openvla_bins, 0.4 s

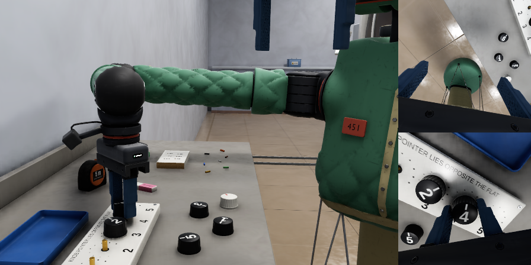R -137 135 720, -1 98 18, -62 -15 77, 38. L 128 -118 512, 0 98 18, -65 -14 75, 110. Camera 315, 1 -98 -18

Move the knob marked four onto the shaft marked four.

128 130 129 128 128 128 66 128 128 128 128 128 128 255
